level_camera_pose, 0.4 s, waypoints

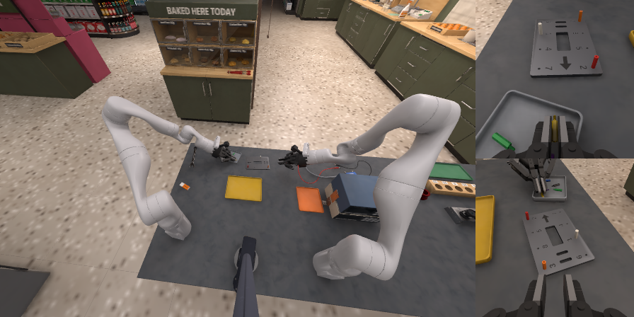R 261 732 562, -77 57 29, 36 0 93, 17. L -36 792 633, 79 61 -4, -5 0 -100, 6. Camera 820, 0 78 62, 100 0 0
R565683391423557529536500593017 L491698408579561496495500400006

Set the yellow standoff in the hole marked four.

L491697408579561496495500400006
